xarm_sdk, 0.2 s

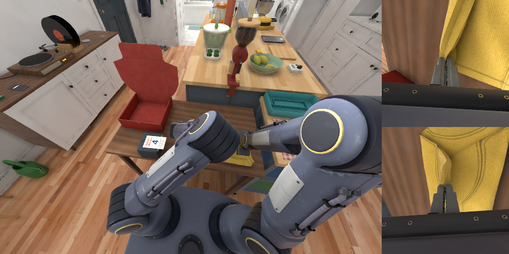R 420 -189 81, 43 -1 -90, -90 0 -43, 3. L 496 120 36, 58 -1 -81, -81 0 -58, 3. Base. Camera 46 10 688, 60 9 -79, 15 -99 0
right.set_servo_cartesian([420.5, -189.4, 81.2, -154.3, -0.2, -90.3])
right.set_gripper_position(21)
left.set_servo_cartesian([496.4, 120.0, 36.1, -144.4, -0.2, -90.4])
left.set_gripper_position(20)
base.move(0.0, 0.0, 0.0)

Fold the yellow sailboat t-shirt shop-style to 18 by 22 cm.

right.set_servo_cartesian([406.6, -190.0, 60.2, -151.4, 0.3, -90.3])
right.set_gripper_position(1)
left.set_servo_cartesian([494.3, 120.3, 32.9, -139.9, 0.0, -90.4])
left.set_gripper_position(0)
base.move(0.1, -0.2, 0.0)
